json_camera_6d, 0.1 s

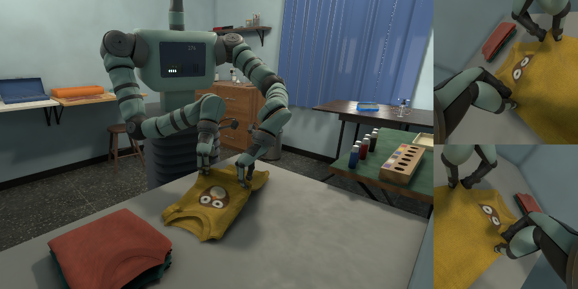R -32 80 744, 0 94 34, -30 33 -90, 2, tips 13 28 105, 18 42 105, 4 43 106. L 78 107 681, 0 94 34, 72 -23 65, 2, tips 12 -28 105, 18 -42 105, 4 -43 106. Base. Camera 398, 0 -94 -34
{"right": {"position": [-0.032, 0.080, 0.744], "rotation": [0.955, 0.100, -0.279, -0.296, 0.328, -0.897], "gripper": 0.002, "thumb": [0.013, 0.028, 0.105], "index": [0.018, 0.042, 0.105], "middle": [0.004, 0.043, 0.106]}, "left": {"position": [0.078, 0.107, 0.681], "rotation": [-0.691, -0.245, 0.680, 0.723, -0.233, 0.650], "gripper": 0.002, "thumb": [0.012, -0.028, 0.105], "index": [0.018, -0.042, 0.105], "middle": [0.004, -0.043, 0.106]}, "base": [0.000, 0.000, 0.000]}

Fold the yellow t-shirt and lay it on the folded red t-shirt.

{"right": {"position": [-0.036, 0.065, 0.731], "rotation": [0.955, 0.102, -0.279, -0.297, 0.326, -0.897], "gripper": 0.000, "thumb": [0.018, 0.069, 0.080], "index": [0.014, 0.013, 0.087], "middle": [0.004, 0.028, 0.097]}, "left": {"position": [0.076, 0.091, 0.669], "rotation": [-0.691, -0.247, 0.679, 0.723, -0.233, 0.651], "gripper": 0.000, "thumb": [0.019, -0.070, 0.080], "index": [0.015, -0.015, 0.088], "middle": [0.004, -0.028, 0.097]}, "base": [0.000, 0.000, 0.000]}
